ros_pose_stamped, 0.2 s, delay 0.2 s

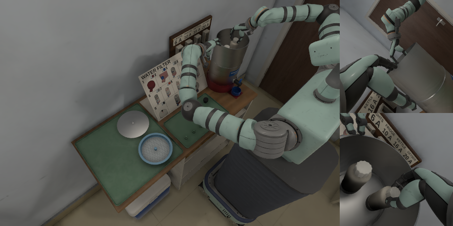R 526 -259 1117, -1 0 -100, 100 1 -1, 23, tips 13 22 104, 18 57 105, 4 58 105. L 533 -85 1128, 2 -58 -81, -4 81 -58, 81, tips 13 10 103, 18 -84 106, 3 -90 105. Base. Camera 31 680 1870, 41 -37 -83, -67 -75 0
right_pose: {position: {x: 0.5255, y: -0.2586, z: 1.1166}, orientation: {x: -0.705, y: -0.709, z: 0.002, w: 0.005}}
right_gripper: {position: 0.0232}
right_thumb: {thumb_x: 0.0134, thumb_y: 0.0217, thumb_z: 0.1045}
right_index: {index_x: 0.0176, index_y: 0.0569, index_z: 0.1051}
right_middle: {middle_x: 0.0036, middle_y: 0.0581, middle_z: 0.1050}
left_pose: {position: {x: 0.5332, y: -0.0854, z: 1.1276}, orientation: {x: -0.021, y: 0.951, z: -0.307, w: 0.006}}
left_gripper: {position: 0.0806}
left_thumb: {thumb_x: 0.0131, thumb_y: 0.0101, thumb_z: 0.1030}
left_index: {index_x: 0.0175, index_y: -0.0838, index_z: 0.1057}
left_middle: {middle_x: 0.0035, middle_y: -0.0902, middle_z: 0.1053}
base: {forward: 0.0000, left: 0.0000, turn_left: 0.000}

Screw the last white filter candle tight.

right_pose: {position: {x: 0.5266, y: -0.2596, z: 1.1156}, orientation: {x: -0.892, y: -0.451, z: 0.002, w: 0.002}}
right_gripper: {position: 0.0082}
right_thumb: {thumb_x: 0.0154, thumb_y: 0.0297, thumb_z: 0.1024}
right_index: {index_x: 0.0171, index_y: 0.0523, index_z: 0.1039}
right_middle: {middle_x: 0.0037, middle_y: 0.0534, middle_z: 0.1036}
left_pose: {position: {x: 0.5338, y: -0.0853, z: 1.1241}, orientation: {x: -0.020, y: 0.954, z: -0.301, w: 0.007}}
left_gripper: {position: 0.0695}
left_thumb: {thumb_x: 0.0130, thumb_y: 0.0111, thumb_z: 0.1030}
left_index: {index_x: 0.0175, index_y: -0.0739, index_z: 0.1074}
base: {forward: 0.0000, left: -0.0002, turn_left: 0.000}
